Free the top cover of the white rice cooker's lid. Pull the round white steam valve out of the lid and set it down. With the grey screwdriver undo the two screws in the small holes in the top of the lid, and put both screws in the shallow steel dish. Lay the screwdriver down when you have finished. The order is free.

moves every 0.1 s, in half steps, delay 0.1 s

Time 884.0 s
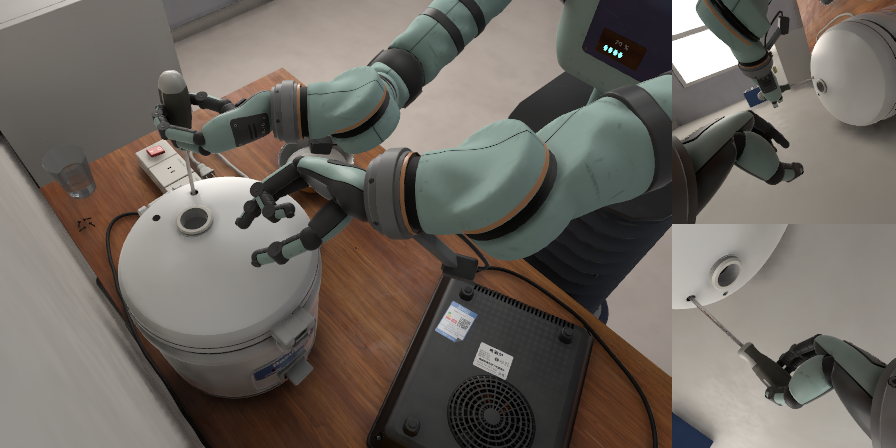C553 R455597362417505556444499417023t512521604i520557605m505556605e523628418 L483588312419547464541500409015t513480604i513441605m505463562e595554329

R498500504505462498500
R499502502504464497500
R499502502504464497500
R496500503504462497500
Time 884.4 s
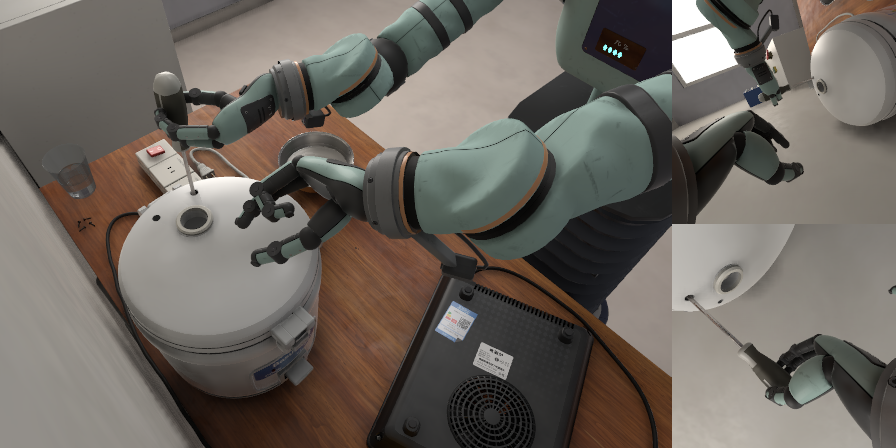C553 R455597361405505531469502405023t512521604i520557605m505556605e518631429 L483588312419547464541500409015t513480604i513441605m505463562e595554329

R496500505503462499500
R499502506501462498500
R501502507501462498500t504519495
R500500509501462498500
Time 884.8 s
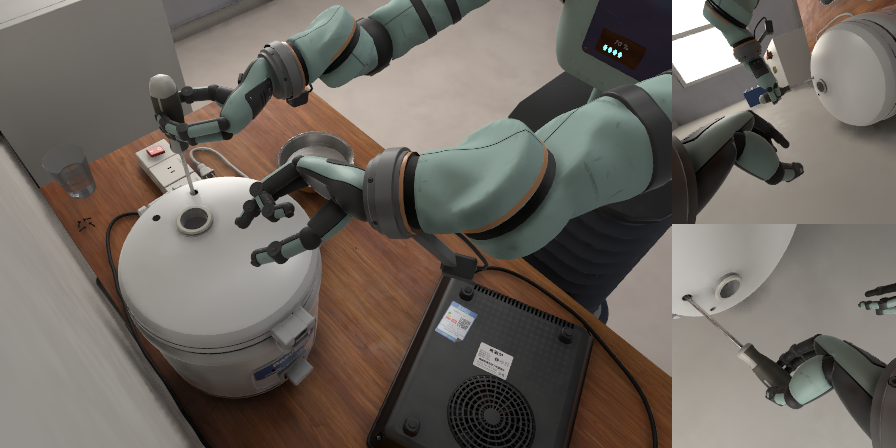C553 R454597361400505503497503400023t511521604i520557605m505556605e513630442 L483588312419547464541500409015t513480604i513441605m505463562e595554329

R498500508503462499500
R499502506500462500500
R499502506500462500500
R499500506503462499500
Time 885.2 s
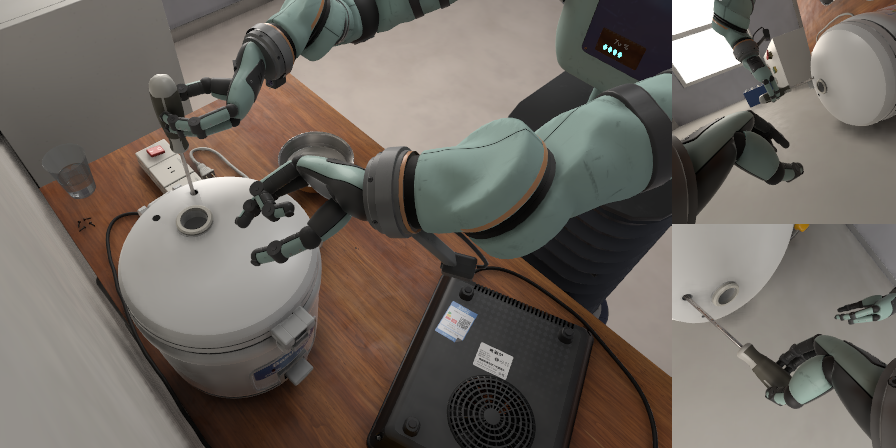C553 R454597361403505475526503403023t511520604i520557605m505556605e509624457 L483588312419547464541500409015t513480604i513441605m505463562e595554329

R499500506503462499500
R500500504501460498500
R497500507501462498500
R492500512501466498500t505519494
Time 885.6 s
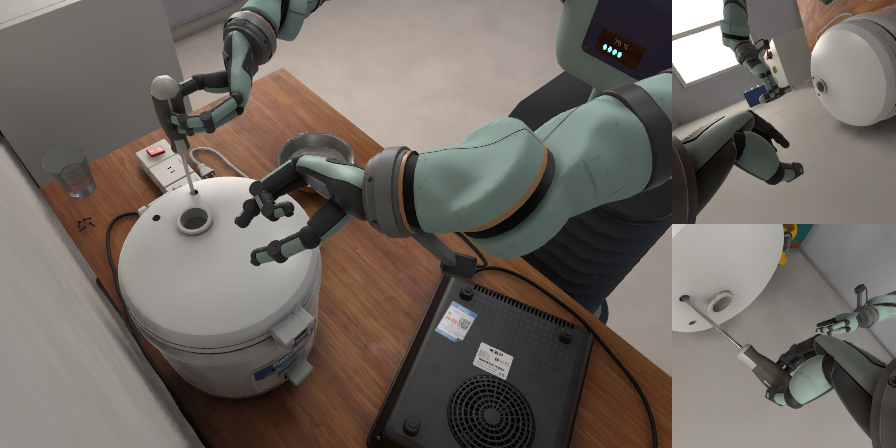C553 R455597361415506448553504415023t511520604i520556605m505556605e504607470 L483588312419547464541500409015t513480604i513441605m505463562e595554329

R492498512501466498500
R500500504500460500500
R498500504499460502500
R498500504500462500500
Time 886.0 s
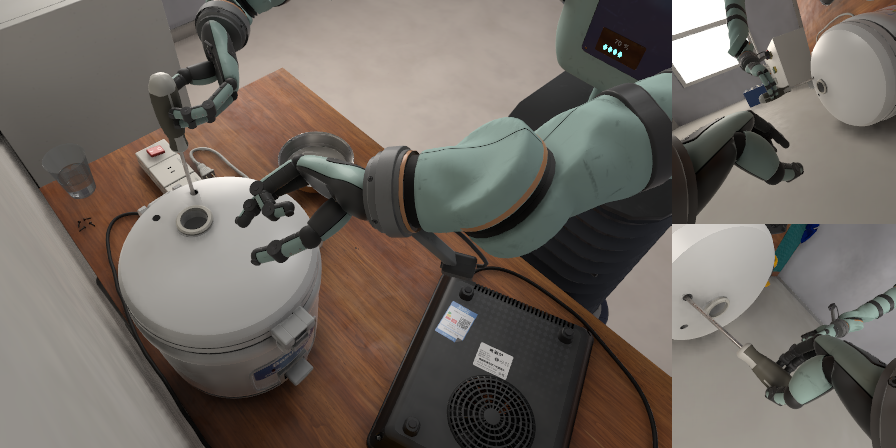C553 R454597362432507427573504432023t512520604i520556605m505556605e505608468 L483588312419547464541500409015t513480604i513441605m505463562e595554329

R499498502500468500500
R502498501500482500500
R502498501500494500500
hold
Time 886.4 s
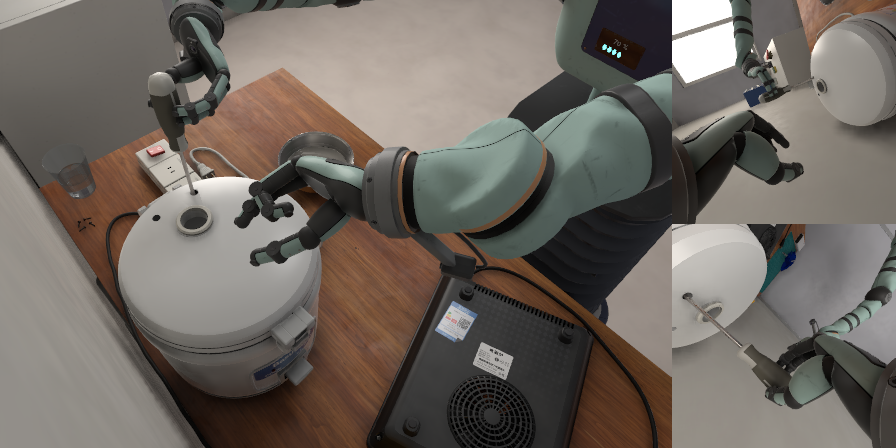C553 R453597363450506414587503450023t512521604i520556605m505556605e504611461 L483588312419547464541500409015t513480604i513441605m505463562e595554329

hold
R504492500
R505488498500506500500e502506496
R507490495502534501500e506510525
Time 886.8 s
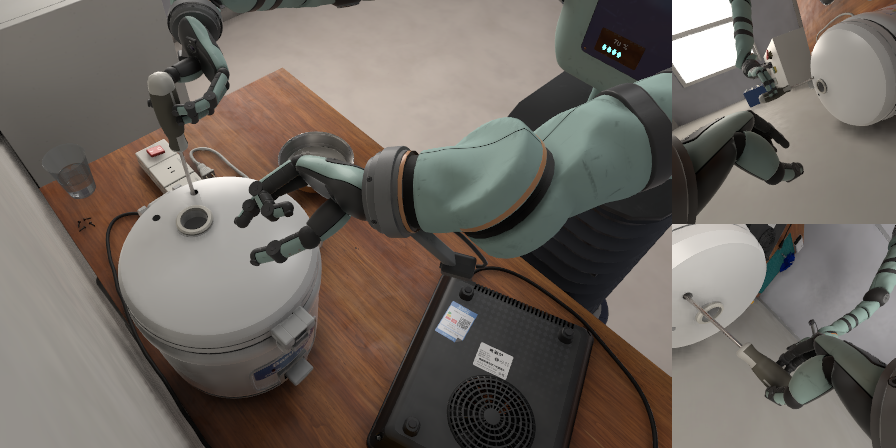C553 R453596363450506413587503451023t513520604i520556605m505556605e504610461 L483588312419547464541500409015t513480604i513441605m505463562e595554329

R508494493502562501500
R513492495499556502500
R514494498497538501500
R510496498499528502500
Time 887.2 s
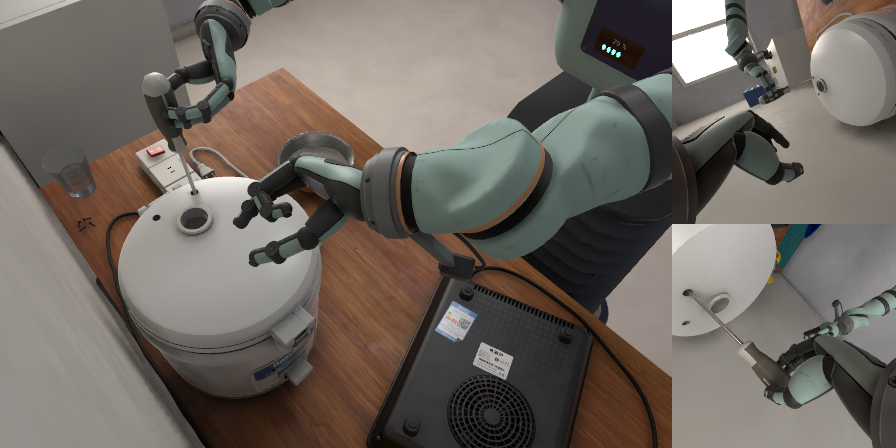C553 R453596362424507435565504424023t514521604i520557605m505556605e504606470 L483588312419547464541500409015t513480604i513441605m505463562e595553329

R512496493499524502500
R508496493500528500500
R505498494500540500500
R504496491499560502500
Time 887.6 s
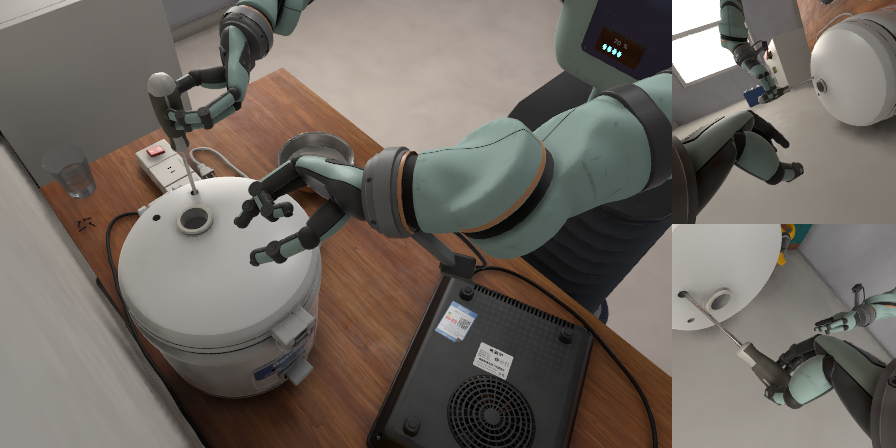C553 R454596361412506452548504412023t513521604i521557605m505556605e504607469 L483588312419547464541500409015t513480604i513441605m505463562e595554329

R503494490499578502500
R503494490497584501500i498490497m500491496
R503494488497584501500
R503496488499584502500
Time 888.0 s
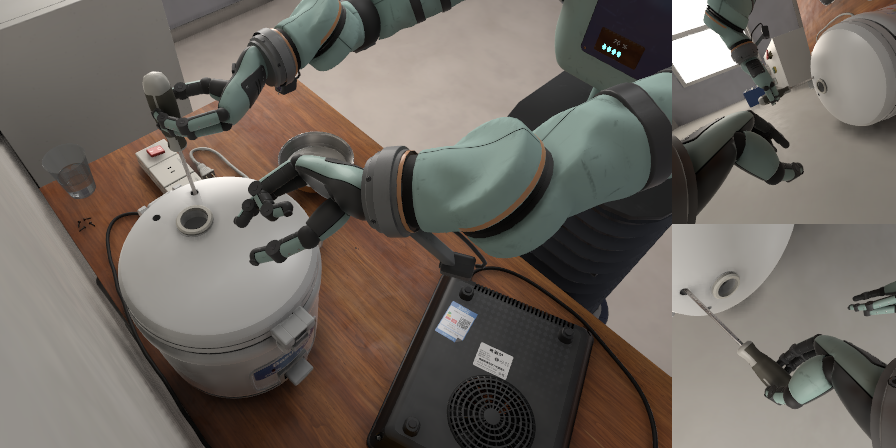C553 R453595361400506502498504400023t513521604i520557605m505556605e510625445 L483588312419547464541500409015t513480604i513441605m505463562e595554329

R503498488500582500500
R501496489500582500500
R503496490502566501500
R508496493502532501500
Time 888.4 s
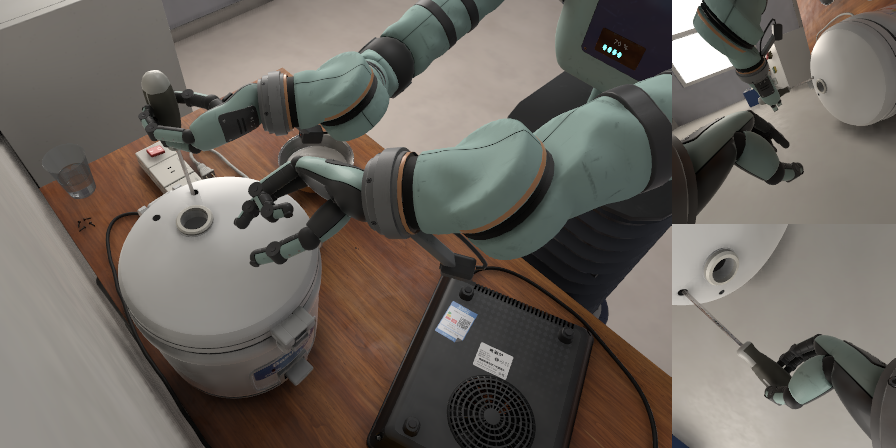C553 R452595361421506561439503420023t513520604i520556605m506556605e521622415 L483588312419547464541500409015t513480604i513441605m505463562e595553329

hold
R503498504500502500500
hold
hold
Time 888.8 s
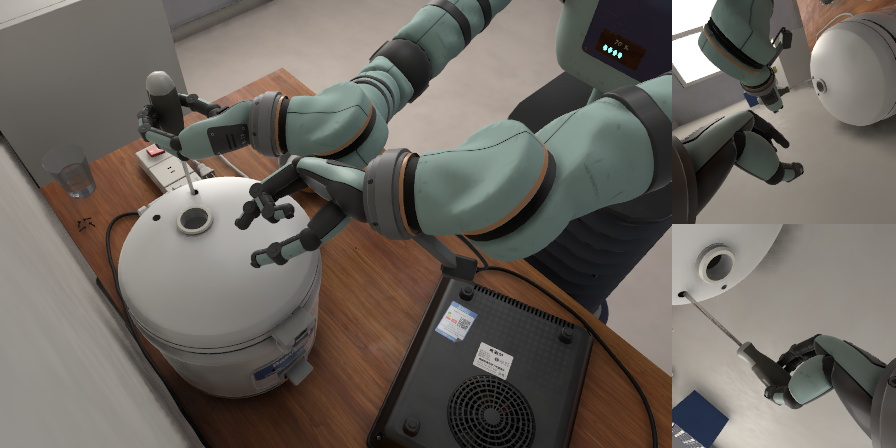C553 R453595360430506572428503430023t513520604i520556605m505556605e524618408 L483588312419547464541500409015t513480604i513441605m505463562e595553329

hold
hold
hold
R500496504
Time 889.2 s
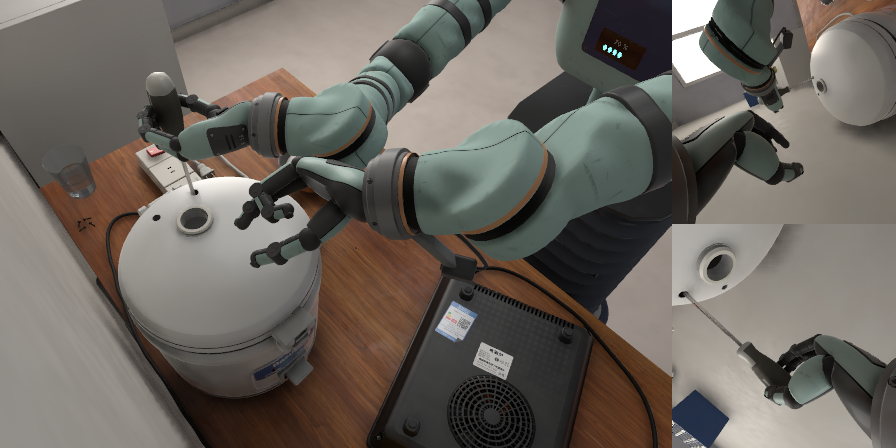C553 R453595360430505572428503430023t513520604i520556605m506556605e524618408 L483588312419547464541500409015t513480604i513441605m505463562e595553329

hold
hold
hold
R509494495504500502500
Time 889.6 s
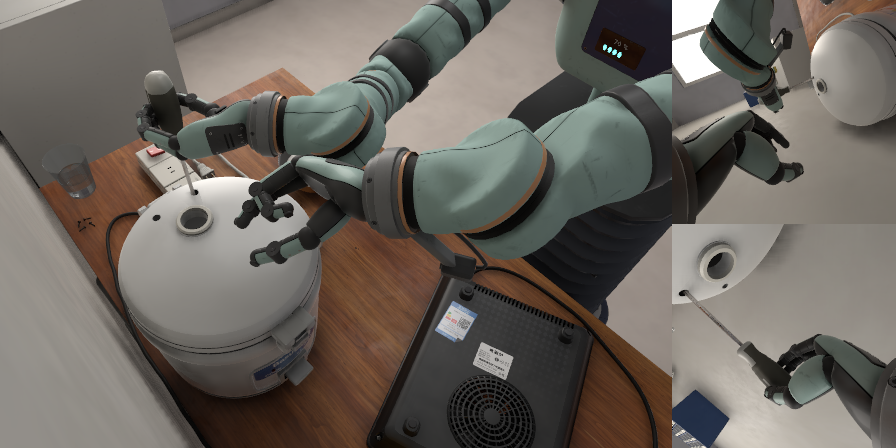C553 R453595360431506572428503430023t513520604i520556605m505556605e524618408 L483588312419547464541500409015t513480604i513441605m505463562e595553329

R514494489507500503500
R518496486509500504500
R517500488506500505500
R512500493503500504500
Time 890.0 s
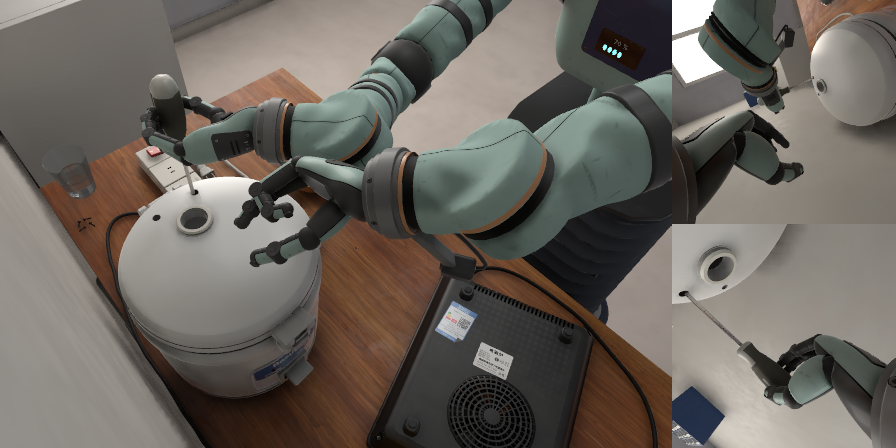C553 R455595358430501572428505431023t514520604i520556605m505556605e525617407 L483588312419547464541500409015t513480604i513441605m505463562e595553329

R508502497501500503500
R505502498
R504504500502500501500
R504504500
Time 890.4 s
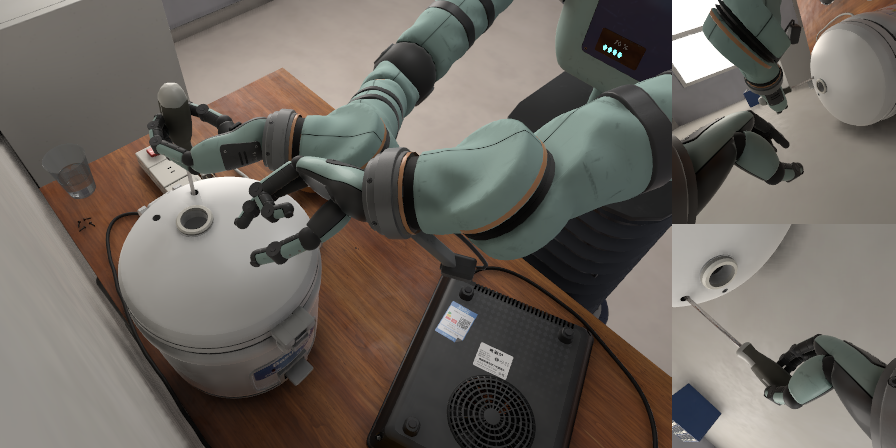C553 R456596357431498572428504431023t514520604i520556605m505556605e526618406 L483588312419547464541500409015t513480604i513441605m505463562e595553329

R504502500
R504500502
hold
hold
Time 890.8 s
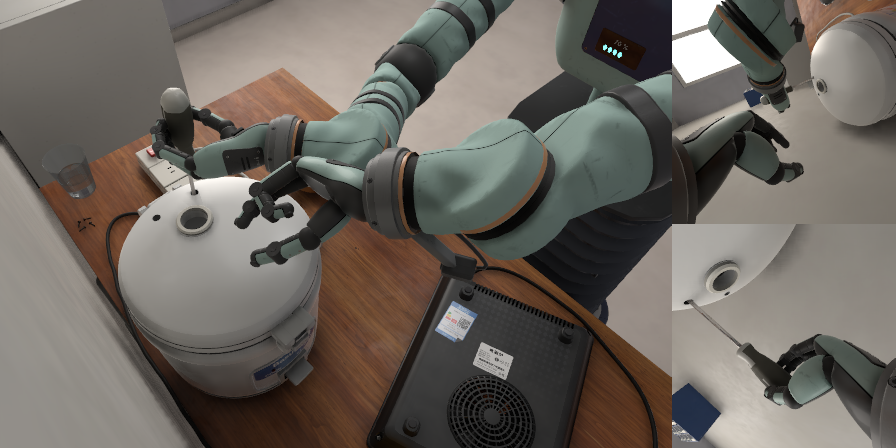C553 R457597356431497572428505431023t513520604i520556605m505556605e526618406 L483588312419547464541500409015t513480604i513441605m505463562e595553329

hold
R498498504
R494498508496500498500
R492498512495500496500
R489498513495498496500
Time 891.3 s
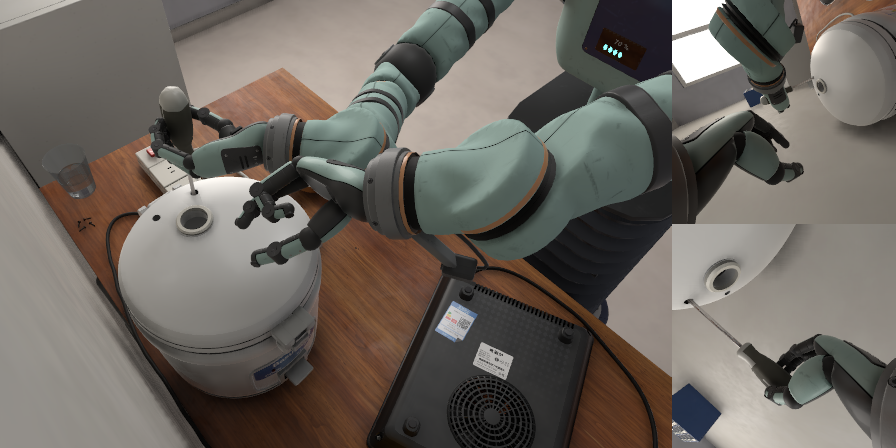C553 R456597357431498572428505431023t513520604i520556605m505556605e526618407 L483588312419547464541500409015t513480604i513441605m505463562e595554329

R489500514495498496500
R489500514495500493500
R490502511495500493500
R495502506495500496500t502519495i499491498m500493498
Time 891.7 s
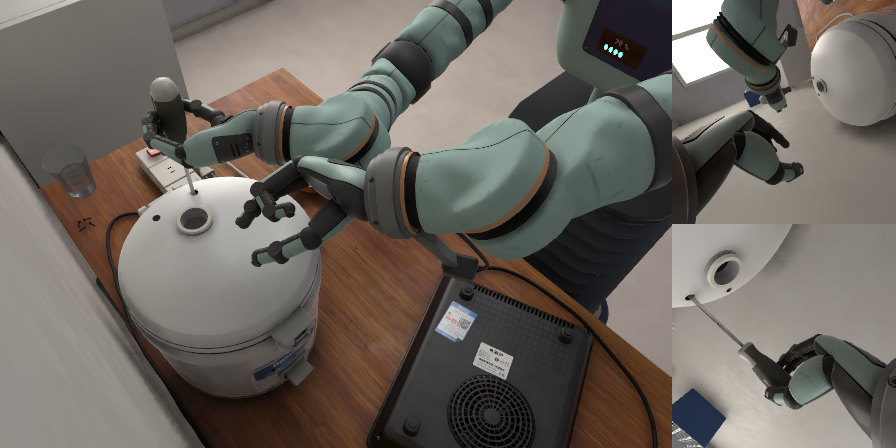C553 R454597360430503572429505430023t513520604i519556605m505556605e524618408 L483588312419547464541500409015t513480604i513441605m505463562e595554329

R497502505
hold
hold
hold
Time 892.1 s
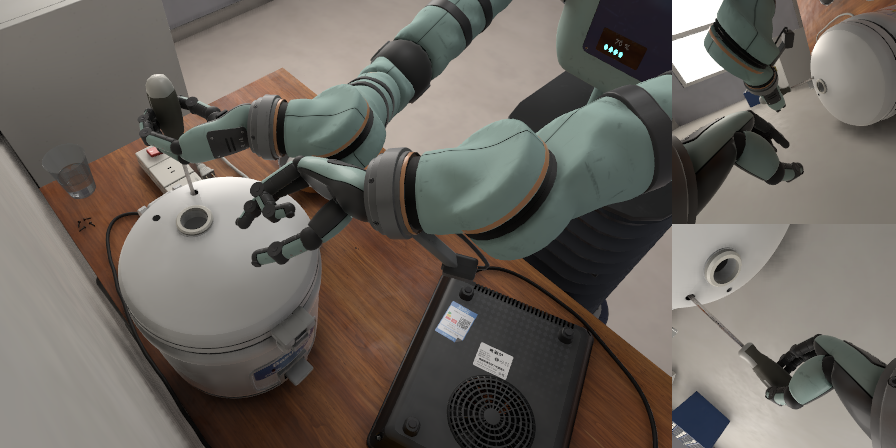C553 R453597360430506571429505430023t512520604i519557605m505556605e524618408 L483588312419547464541500409015t513480604i513441605m505463562e595554329

R501500503
hold
R504502502501492498500
R505502504501476498500t504519494m500492497
R505502507500466500500
R505502509500464500500
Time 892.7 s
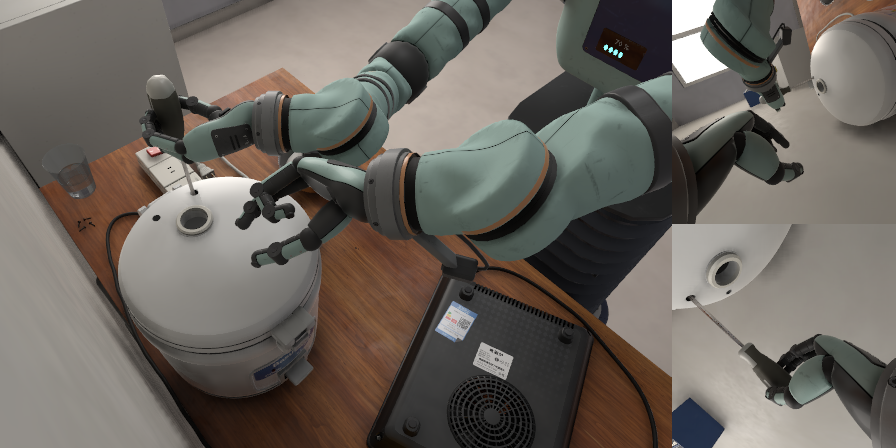C553 R453597360424506565435505424023t512520604i519557605m505556605e523621412 L483588312419547464541500409015t513480604i513441605m505463562e595554329

R503502508501464498500
R501502507501462498500
R502502505500462500500
R504502506500464500500
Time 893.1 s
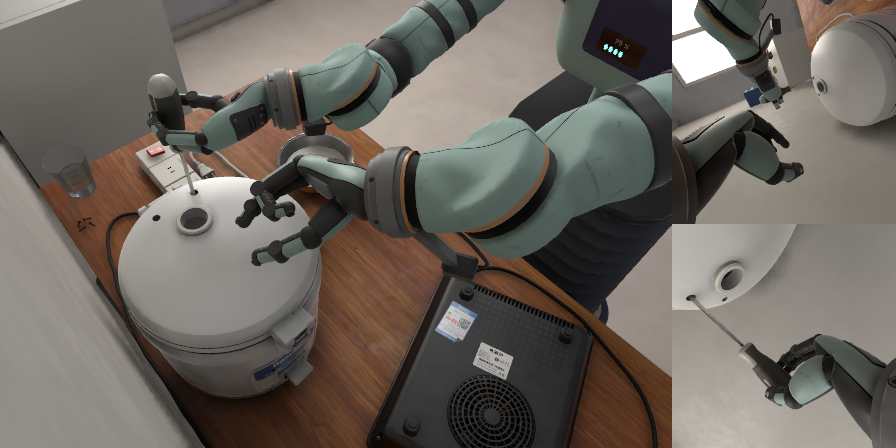C553 R454597361409506542459505409023t512521604i519557605m506556605e519628424 L483588312419547464541500409015t513480604i513441605m505463562e595554329

R503502508501464498500
R500502509501462498500
R500502509500462500500
R501500507500462500500
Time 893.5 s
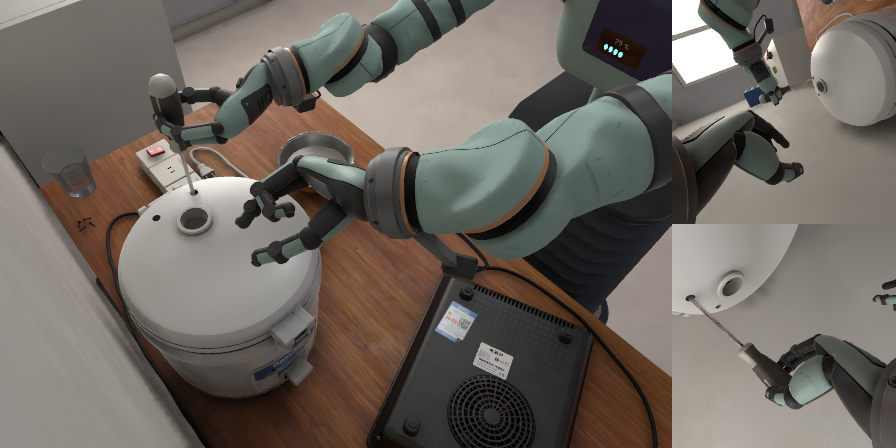C553 R454597361401506515485505401023t512521604i519557605m506556605e514629437 L483588312419547464541500409015t513480604i513441605m505463562e595554329

R501500507501462498500
R501502507501462498500
R501502507500462500500
R502500505500462500500
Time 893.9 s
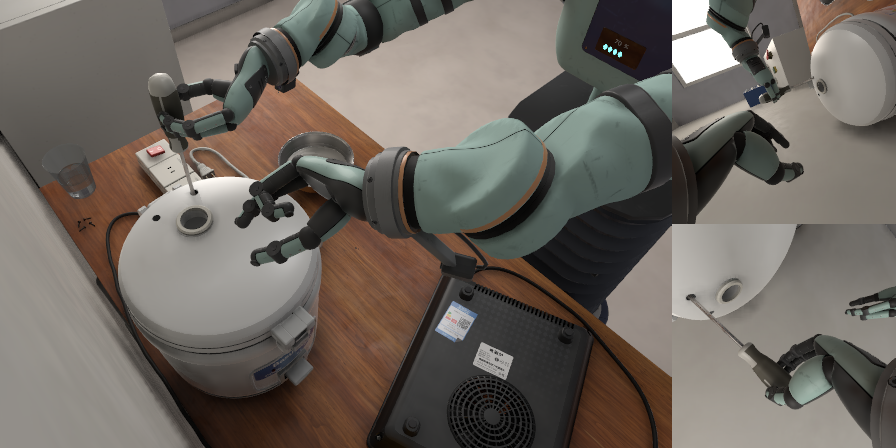C553 R454597362401507487514505401023t512521604i519557605m506556605e510626451 L483588312419547464541500409015t513480604i513441605m505463562e595554329

R499502506501462498500
R499502506503460499500
R499500506503460499500t505519495
R499502506501462498500
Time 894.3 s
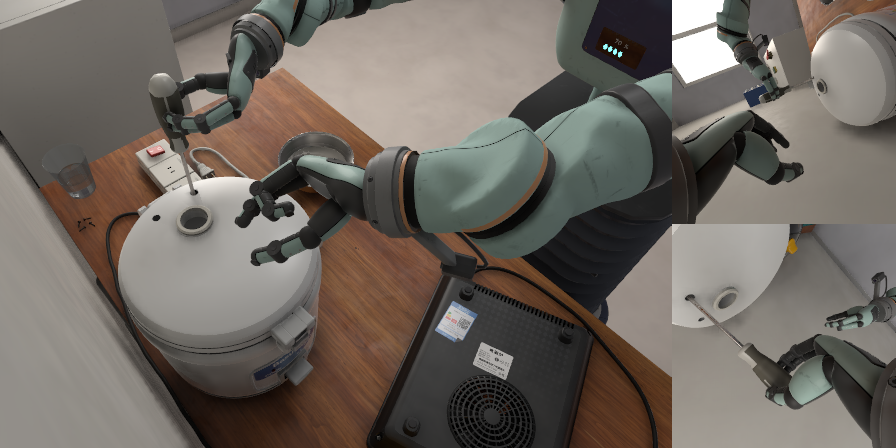C553 R454597362409507459541506409023t512521604i519557605m506556605e506615465 L483588312419547464541500409015t513480604i513441605m505463562e595554329

R496502509501464498500
R493500510501464498500
R496500505500462500500
R499500502500460500500
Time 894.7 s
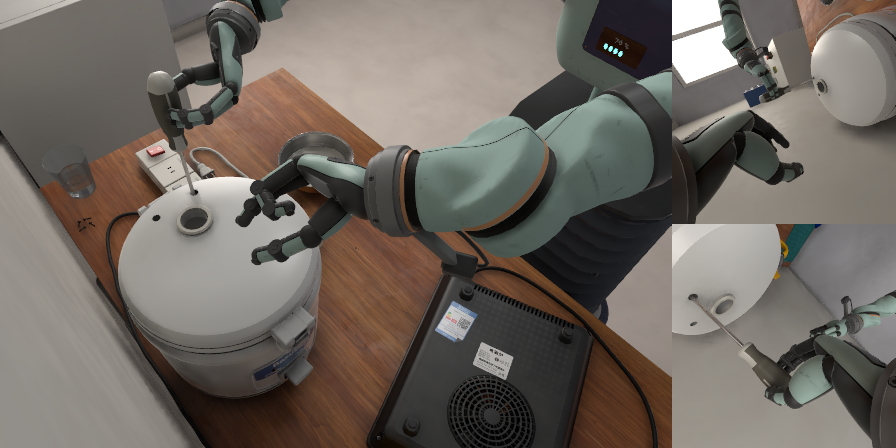C553 R453597363423508436564506424023t513520604i519557605m506556605e504602472 L483588312419547464541500409015t513480604i513441605m505463562e595554329

R498500504500462500500
R498500504500462500500
R502500501500470500500
hold
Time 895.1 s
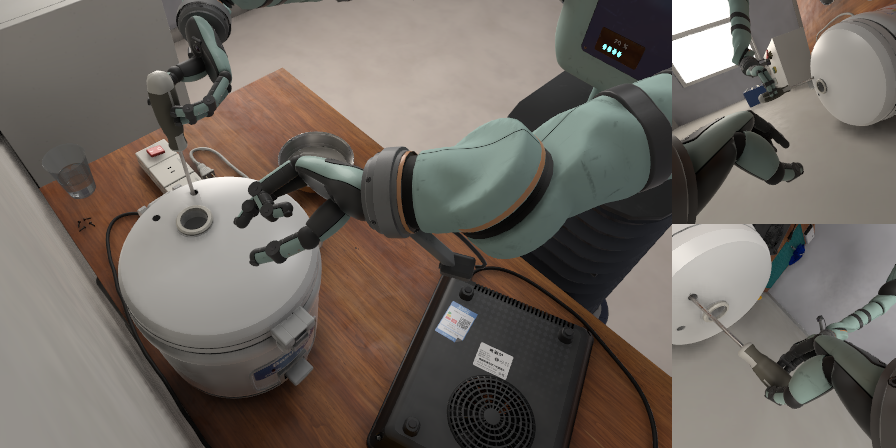C553 R453597363445508417584506446023t513520604i519557605m506556605e504610463 L483588312419547464541500409015t513480604i513441605m505463562e595554329

hold
R503500499500500500500
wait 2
R504492500
R504488500500504500500e500504496
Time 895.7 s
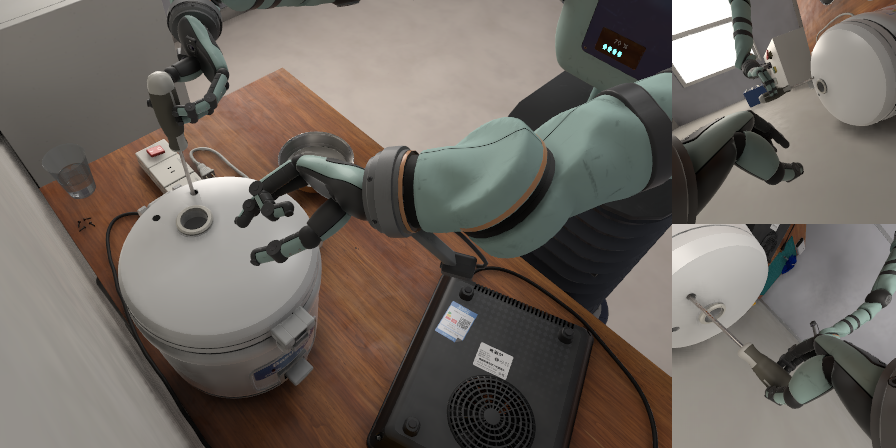C553 R453597363450507413587505451023t513520604i519557605m506556605e504610460 L483588312419547464541500409015t513480604i513441605m505463562e595554329

R508490497500522500500e504514515
R511494496500542500500e507506541
R513492500499544502500e503488544
R513492502499536502500e500472536
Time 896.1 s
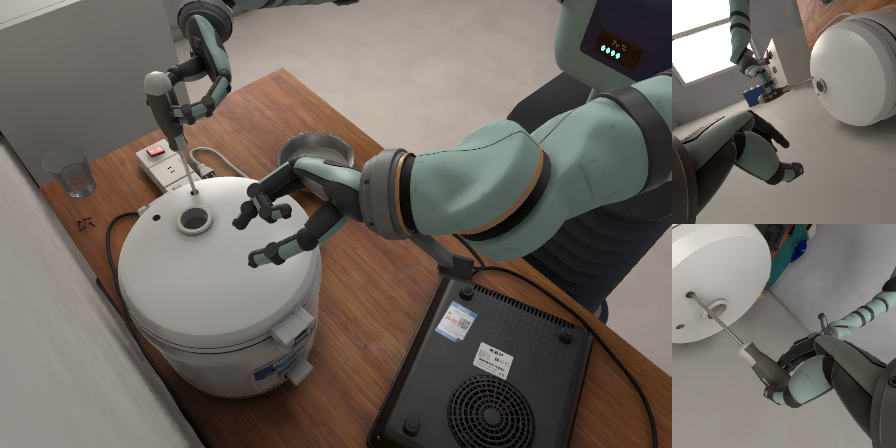C553 R453596362436508423577506437023t514520605i520557606m506556605e505611466 L482588312419547464541500409015t513480604i513441605m505463562e595554329

R510496498499532502500e496454527
R508498497499528502500e495456515
R512498494499526502500
R515498492500530500500
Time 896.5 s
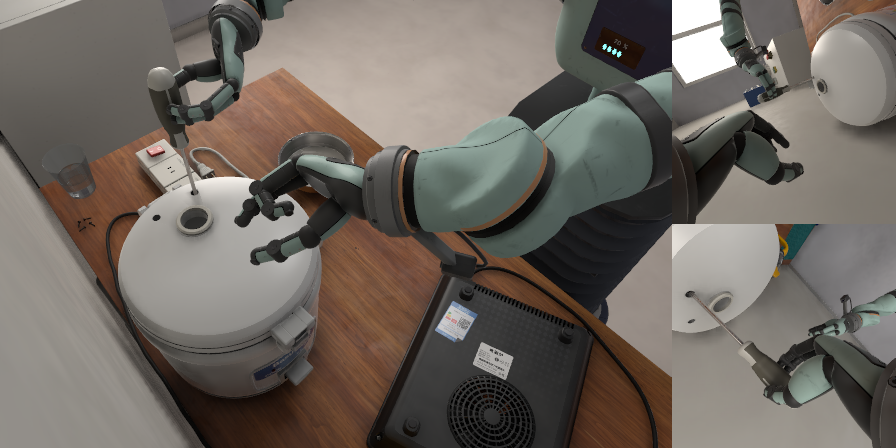C553 R454596363419506442559506419023t514520605i520557606m506556605e504602473 L483588312419547464541500409015t513480604i513441605m505463562e595554329

R511498490499552502500
R505496494496578503500
R504492497493592501500
R504492495494596499500
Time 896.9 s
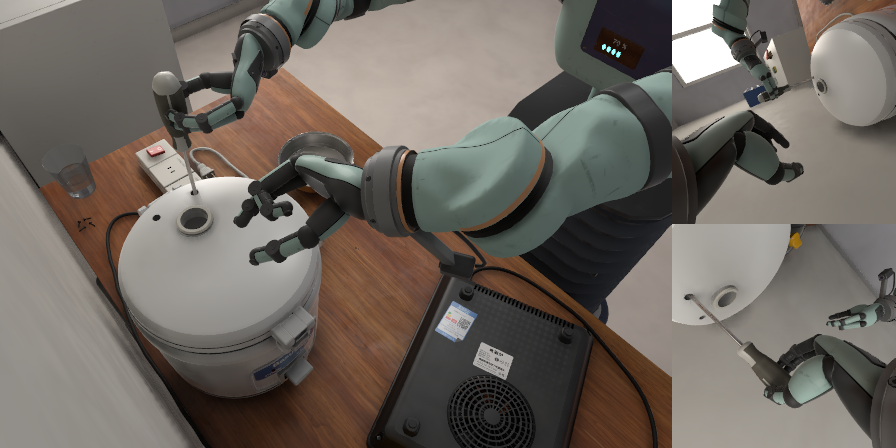C553 R455596362403505476524506403023t514521605i520557606m506556605e507620459 L483588312419547464541500409015t513480604i513441605m505463562e595554329

R507496495496596500500
R507498495495594502500t501519494m499492497
R507498495495584502500
R507498495496568500500
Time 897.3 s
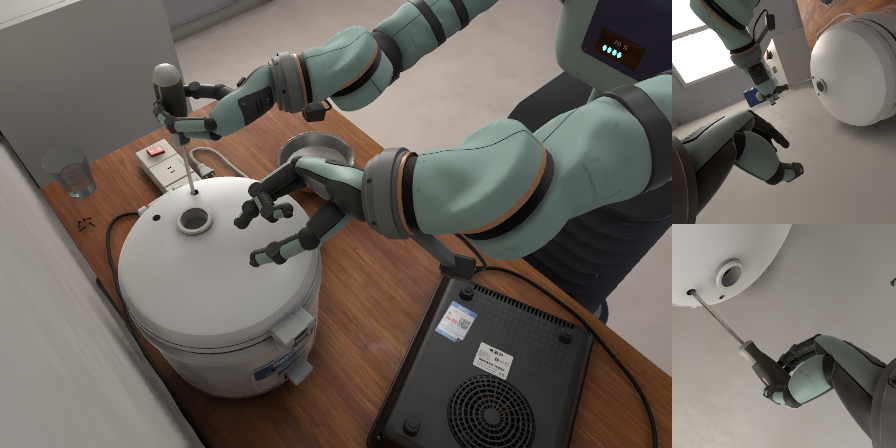C553 R454595364411506544456501410023t514521605i520557606m506556605e518628425 L483588312419547464541500409015t513480604i513441605m505463562e595554329

R508498497497542501500
hold
R505504504
R503508504
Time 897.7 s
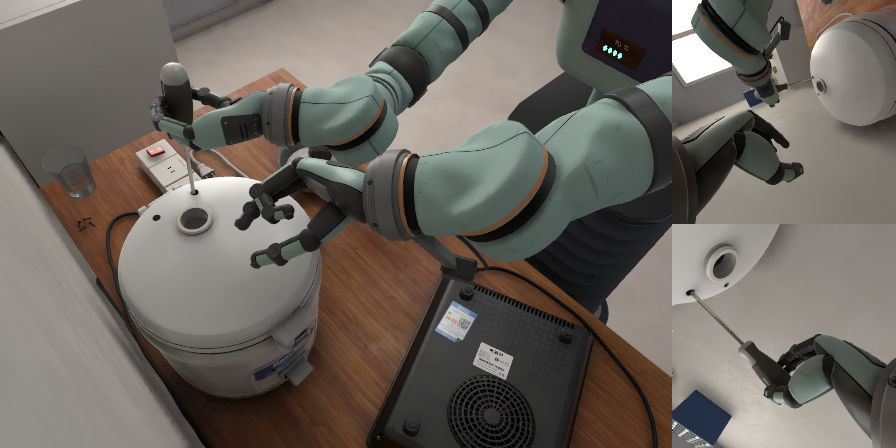C553 R456595363430507571429498430023t514521604i520557606m506556605e524622411 L483588312419547464541500409015t513480604i513441605m505463562e595553329

R502506501
hold
hold
hold
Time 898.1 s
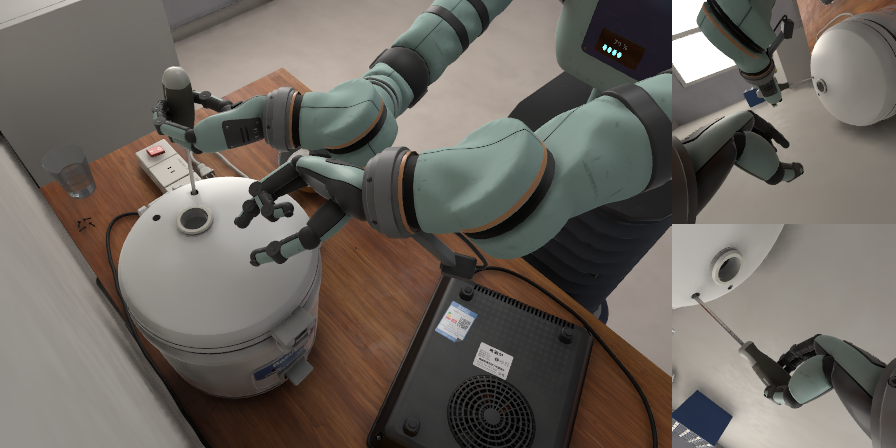C553 R456597363430507571429498430023t514521604i519557606m505556605e524623411 L483588312419547464541500409015t513480604i513441605m505463562e595554329

hold
R499498502
R498500499503500499500
R498500499504486497500
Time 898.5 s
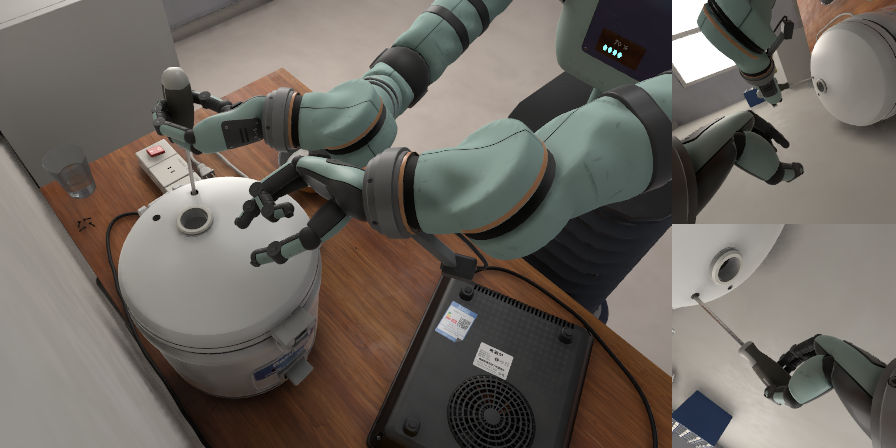C553 R456597363430507571429499430023t513521604i519557606m505556605e524623411 L483588312419547464541500409015t513480604i513441605m505463562e595554329

R500500500504470497500
R501500503503464499500
R500502504503464499500
R498502504503464499500
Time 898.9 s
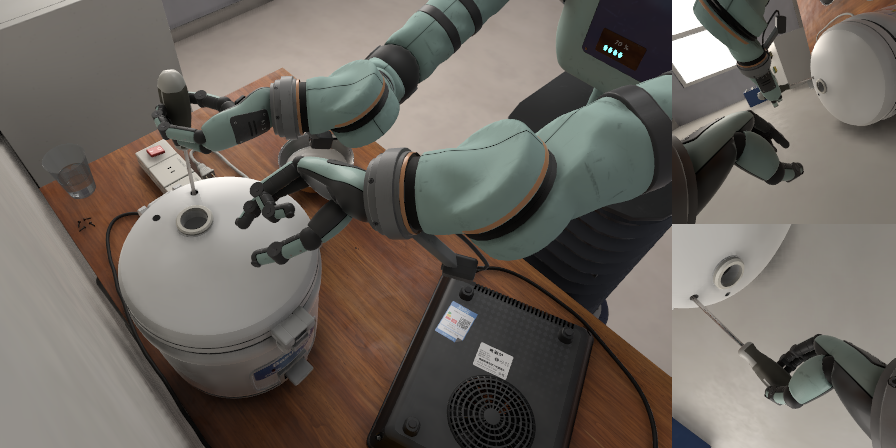C553 R455597362416506554446501416023t513521604i519557606m505556605e522627418 L483588312419547464541500409015t513480604i513441605m505463562e595554329

R497500501504462497500
R497500501504462497500
R499502502503464499500
R498502504503462499500
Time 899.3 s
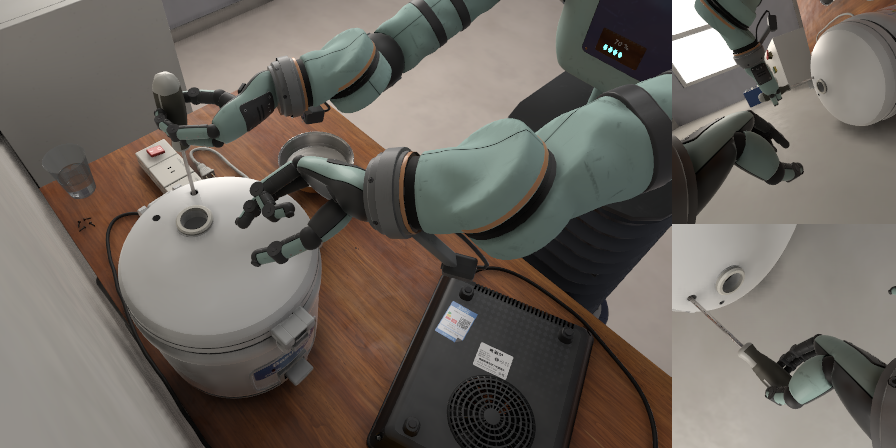C553 R454597362405506529471504404023t512521604i519557606m505556605e517629429 L483588312419547464541500409015t513480604i513441605m505463562e595554329

R496500503504462497500
R497500505502462496500
R499502506501462498500
R500500509500462500500
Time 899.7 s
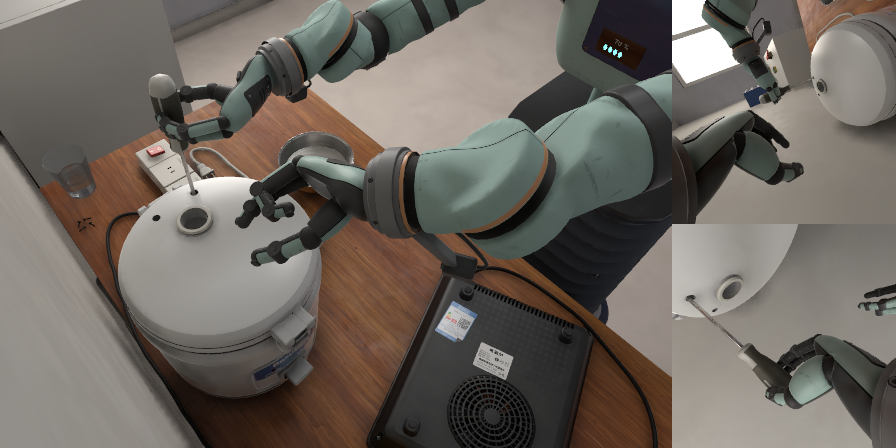C553 R454597361400507501499505400023t512521604i519557606m505556605e512628442 L483588312419547464541500409015t513480604i513441605m505463562e595554329

R500500509500462500500
R501502507501462498500
R499500506501462498500
R499500506501462498500
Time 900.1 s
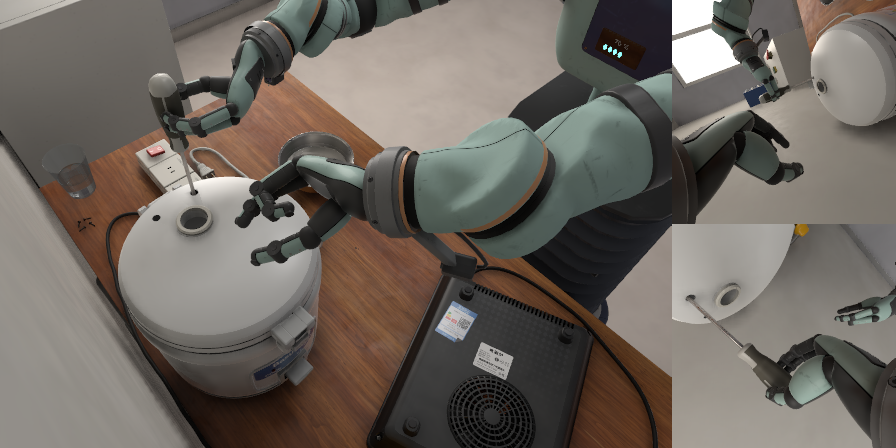C553 R454597362404507473527506404023t511521604i519557606m505556605e508622457 L483588312419547464541500409015t513480604i513441605m505463562e595554329

R499502506500462500500
R500502504500462500500
R499500506503462499500
R493500510503464499500
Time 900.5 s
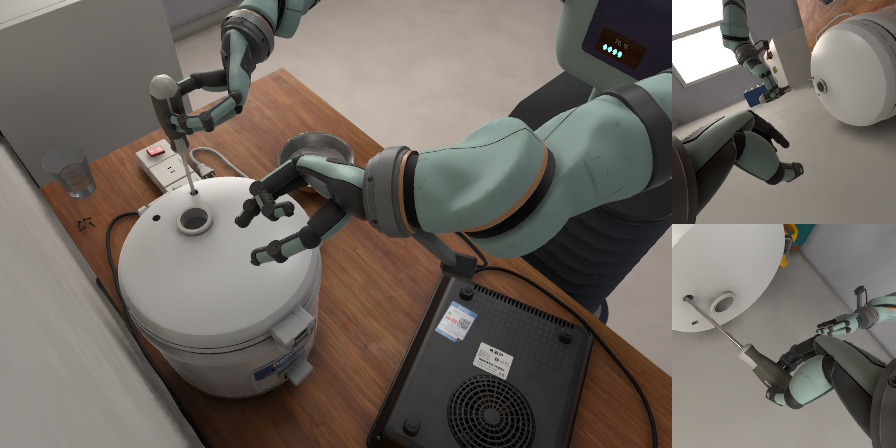C553 R455597361416507446554506416023t511521604i519556606m505556605e505608469 L483588312419547464541500409015t513480604i513441605m505463562e595554329

R492498512501466498500
R500500504501460498500
R498500504500460500500
R498500504500462500500
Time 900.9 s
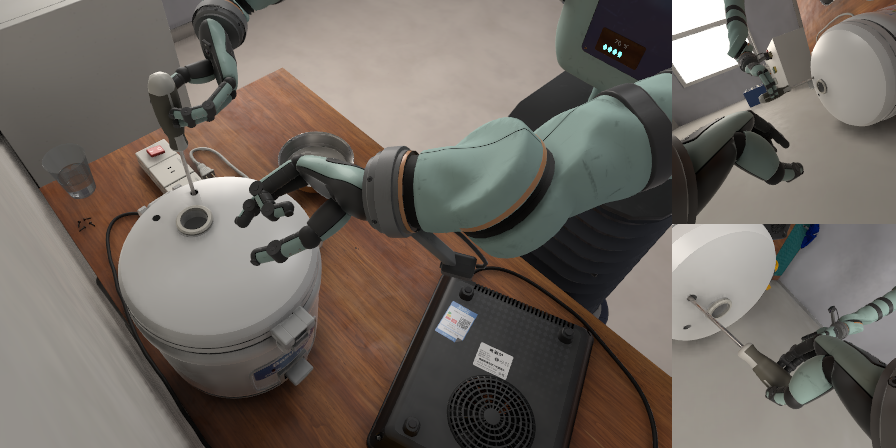C553 R453597363433508426575506434023t512521604i519557606m505556605e504607469 L483588312419547464541500409015t513480604i513441605m505463562e595554329

R499500502500464500500
R502498501499476502500
hold
Rt505519494i500491497
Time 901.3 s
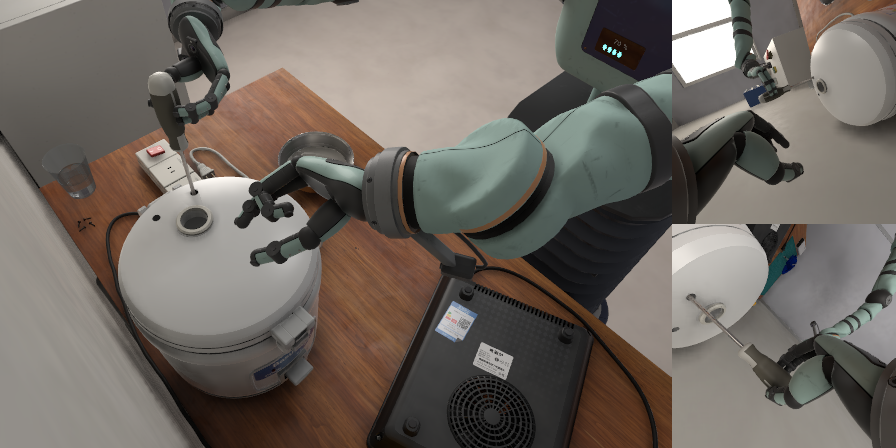C553 R453597363450507413587506451023t512521604i519557606m505556605e504610461 L483588312419547464541500409015t513480604i513441605m505463562e595554329

hold
hold
hold
R503492499
R503488499501504498500e499502493
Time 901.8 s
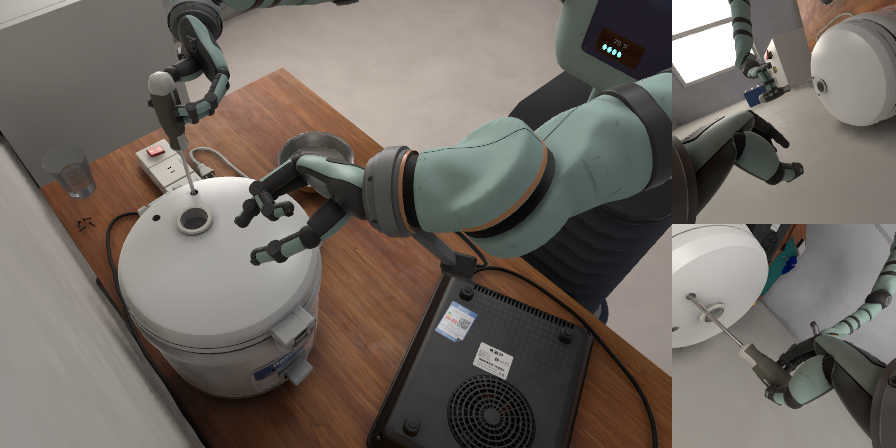C553 R453597363450507413587506451023t513521604i520557605m506556605e504610461 L483588312419547464541500409015t513480604i513441605m505463562e595554329

R506490496501524498500e505512513
R512492493502542501500
R516492494501542503500
R513494495499536502500
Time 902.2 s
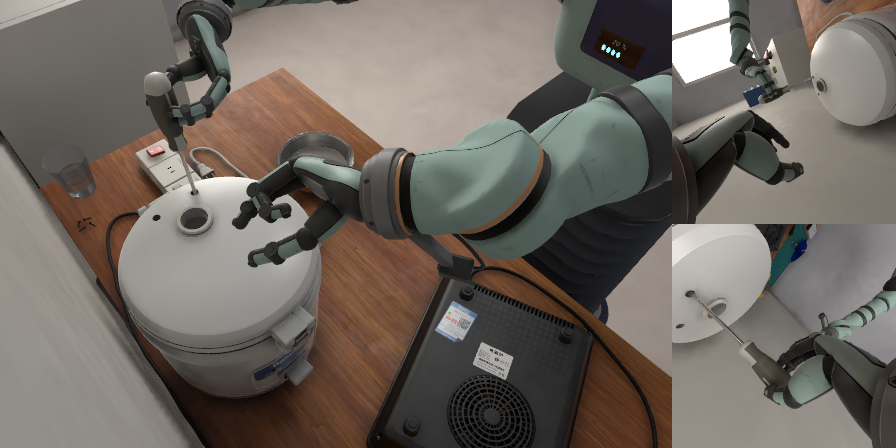C553 R453596362436509423577506437023t514521604i520557605m506556605e504610465 L482588312419547464541500409015t513480604i513441605m505463562e595553329

R509496495499532502500t502518495
R510498494499528502500
R512498493499526502500
R514496489501530503500
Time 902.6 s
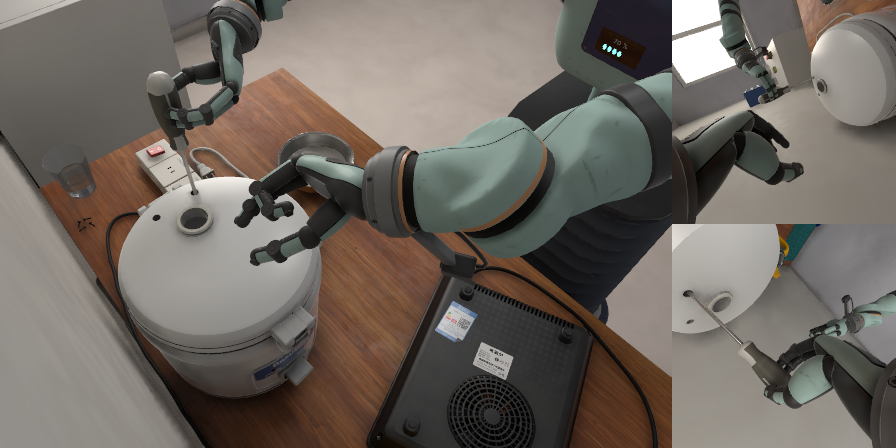C553 R454596362419507442559507419023t514521604i520557605m506556605e504600472 L483588312419547464541500409015t513480604i513441605m505463562e595554329

R511498486501554503500
R507496486499578502500
R504492487496592503500
R506494483497596505500
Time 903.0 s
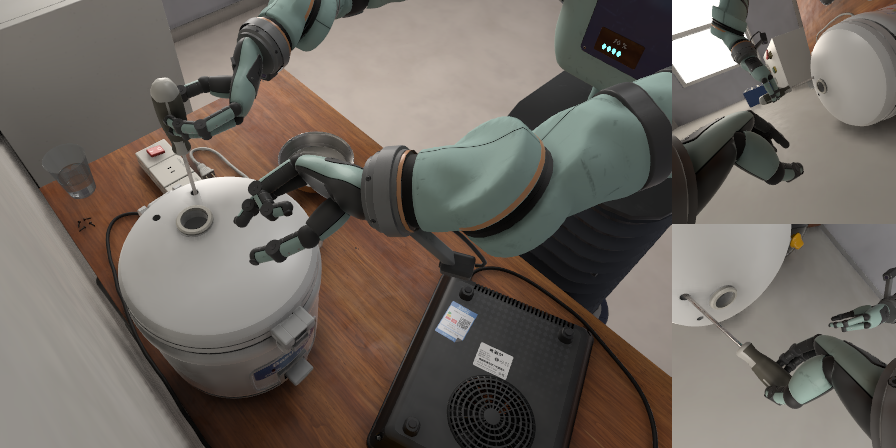C553 R455596360403506476524508403023t513521604i521557605m506556605e506618457 L483588312419547464541500409015t513480604i513441605m505463562e595554329

R506496483499594506500
R509498482499592506500
R510498485501584507500
R509498486502570505500
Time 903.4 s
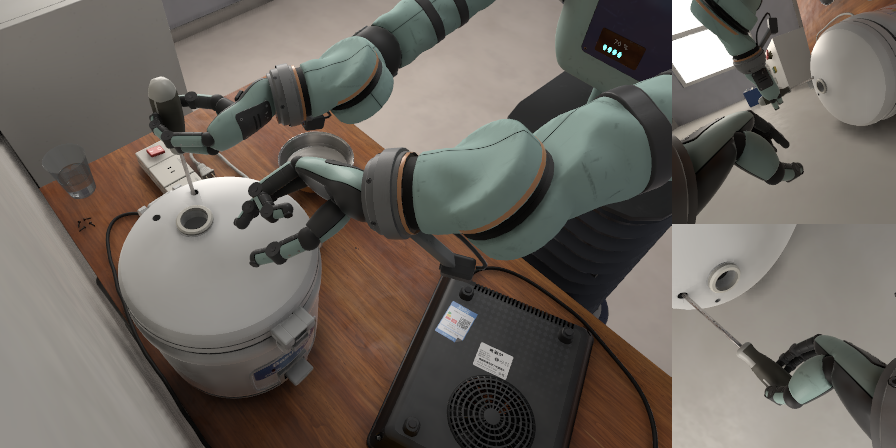C553 R454596359411503545456506411023t513521604i521557605m506556605e517624423 L483588312419547464541500409015t513480604i513441605m505463562e595554329

R508498493501542503500
R508498497502514501500
hold
R502500505
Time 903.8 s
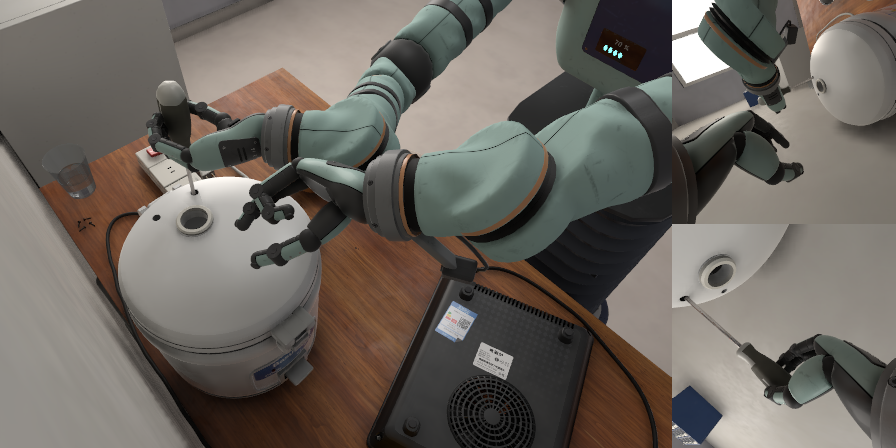C553 R456595357430500572428505430023t514520604i521557605m506556605e524617407 L483588312419547464541500409015t513480604i513441605m505463562e595553329

R501500503
hold
hold
hold
